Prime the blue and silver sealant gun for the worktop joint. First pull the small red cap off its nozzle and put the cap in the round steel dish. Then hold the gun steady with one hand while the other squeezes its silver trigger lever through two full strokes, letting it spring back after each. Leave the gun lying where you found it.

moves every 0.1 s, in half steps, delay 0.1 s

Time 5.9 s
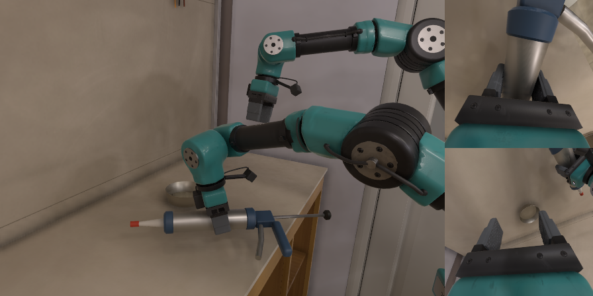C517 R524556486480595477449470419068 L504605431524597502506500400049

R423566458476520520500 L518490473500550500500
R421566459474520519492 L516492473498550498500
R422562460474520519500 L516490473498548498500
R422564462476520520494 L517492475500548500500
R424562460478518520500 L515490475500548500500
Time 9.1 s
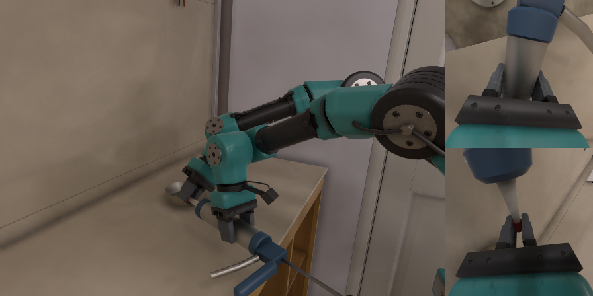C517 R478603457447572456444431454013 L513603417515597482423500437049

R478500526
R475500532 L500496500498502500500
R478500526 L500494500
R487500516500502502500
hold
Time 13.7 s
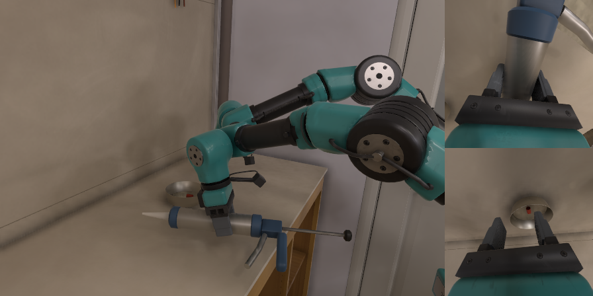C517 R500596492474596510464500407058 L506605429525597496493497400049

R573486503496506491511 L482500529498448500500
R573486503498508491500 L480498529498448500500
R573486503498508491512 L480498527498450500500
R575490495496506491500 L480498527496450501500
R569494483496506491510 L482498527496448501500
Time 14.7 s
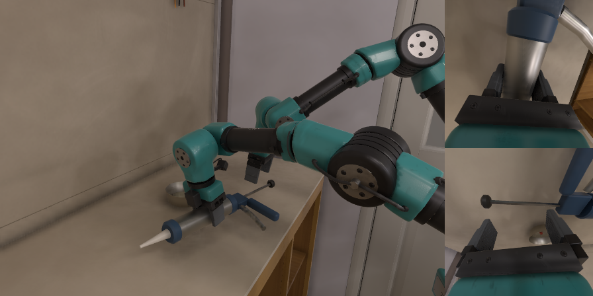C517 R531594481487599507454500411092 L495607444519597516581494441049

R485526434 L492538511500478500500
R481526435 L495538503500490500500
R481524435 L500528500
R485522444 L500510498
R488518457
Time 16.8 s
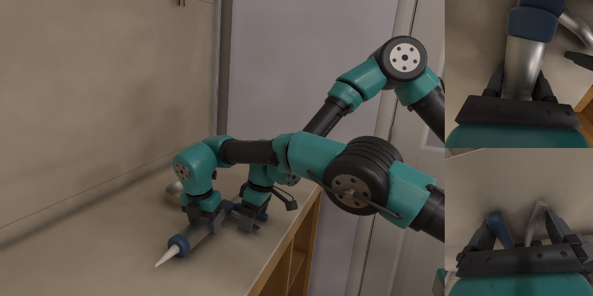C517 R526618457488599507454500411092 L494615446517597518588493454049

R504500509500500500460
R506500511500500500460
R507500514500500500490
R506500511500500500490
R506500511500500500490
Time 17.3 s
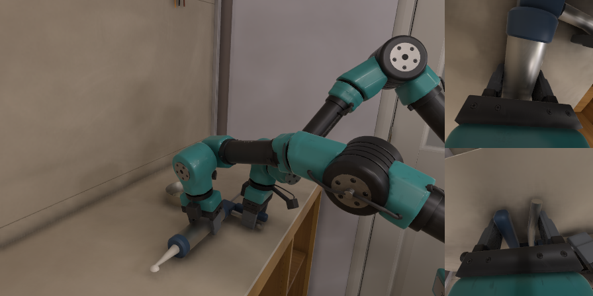C517 R527617460487599507454500411063 L494615446517597518589493454049

R506500509500498500470
L498500498
hold
R498500498500500500490
R498500498500500500490 L500500502
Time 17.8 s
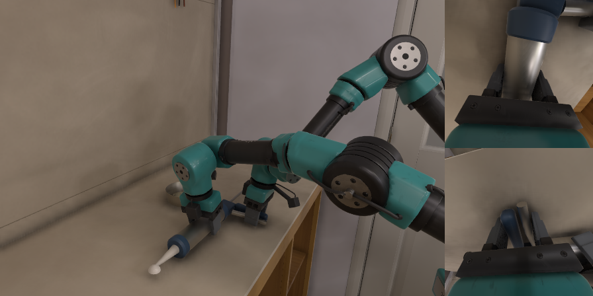C517 R528617462487599506454500411044 L494615446517597518588493454049

R498500498500500500490
R498500498500500500490
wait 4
R495500493500500500515
R493500486500500500530
R493500484
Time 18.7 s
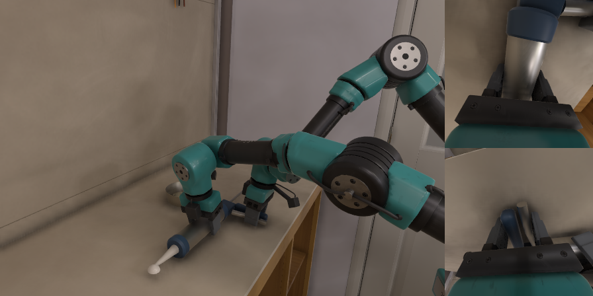C517 R527617460487599506454499411058 L494615446517597518589493454049

R495500487500500498523
R496502489
R496502491
hold
hold
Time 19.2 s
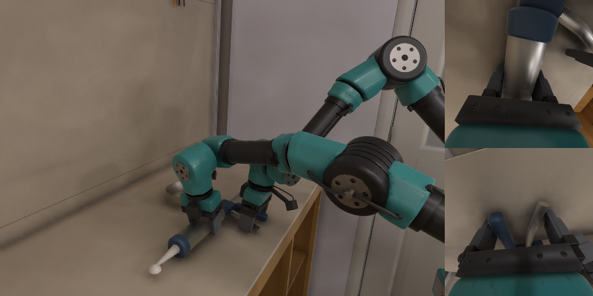C517 R526618457488599506454500411088 L494615446517597518589493454049

hold
R501500504500500500493
R504500509500500500460
R508500512500500500460
R508500512500500500490
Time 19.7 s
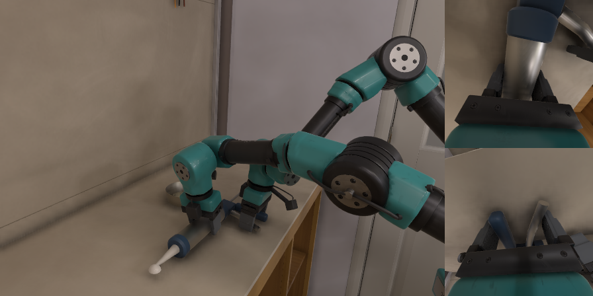C517 R526618459488599506454500411072 L494615446517597518588493454049

R506500511500500500490
R506500511500498500490
R506500509500498500471
R503500505
hold
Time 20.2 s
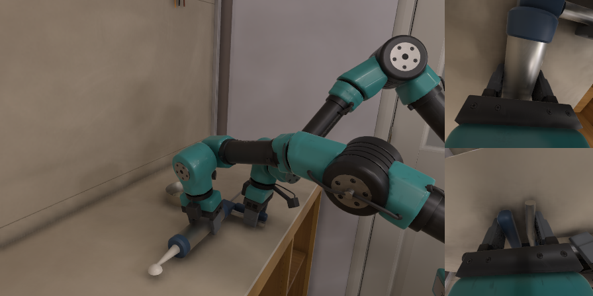C517 R528617461487599506454500411048 L494615446517597518589493454049

R498500498500500500490
R498500498500500500490
R498500498500500500490
R498500498500500500490
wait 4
R495500493500500500515
R493500486500500500530
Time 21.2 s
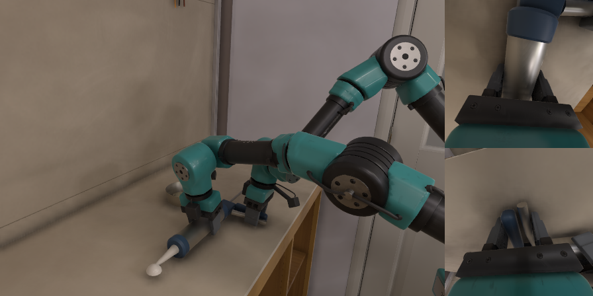C517 R528617462488599506454500411044 L493615446517597518588493454049

R489500482
R493500486500500500528
R496500489
R496500491500498498513 L500504500500500500517
hold
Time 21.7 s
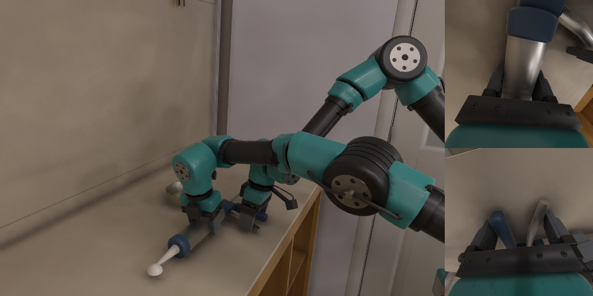C517 R526617458487599506454500411092 L494615446517597518588493454050

R498500498500500500500
L500500500
R500496500 L500502500502500500504
R500476500
R500452500 L500496500500500500506
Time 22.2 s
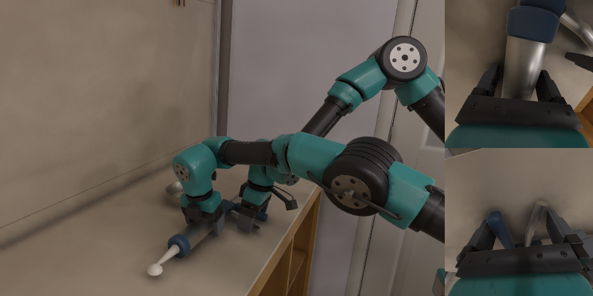C517 R526617457488599506454500411094 L494616446517597519589494454070

R506422509 L498476502
R512402521 L496450499500500500510
R519396537 L496418489
R523406546 L495398473500500500507
R520430541 L495398452
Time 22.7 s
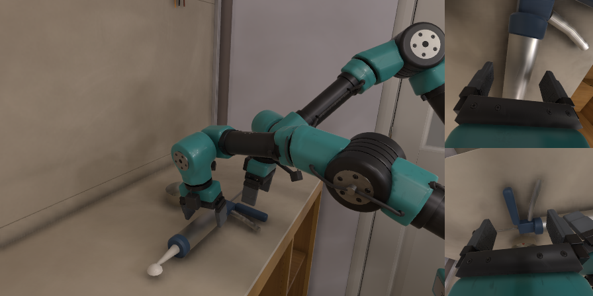C517 R529593463487599506454500411094 L493603444517597519589494454090

R514454529 L494410438
R507478516 L495432446
L498454461
L500478480
hold
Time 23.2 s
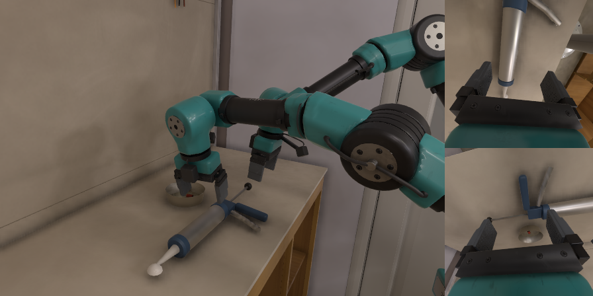C517 R531585468488599506454500411094 L492584431517597519589494454092

R500500500
hold
hold
hold
hold
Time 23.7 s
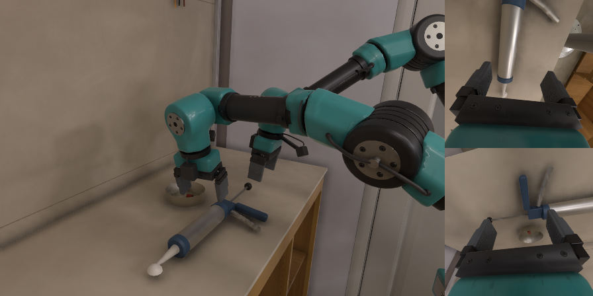C517 R531585468488599506454500411094 L492583431517597519589494454092

hold
hold
hold
hold
hold
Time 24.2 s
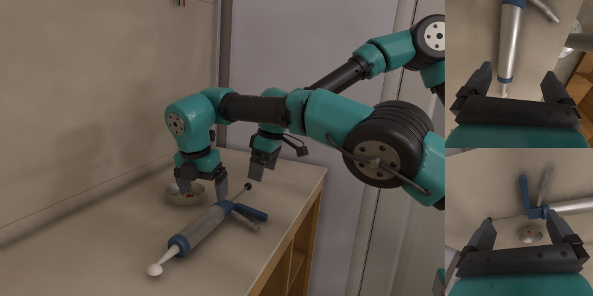C517 R531585468488599506454500411094 L492583431517597519589494454092

done
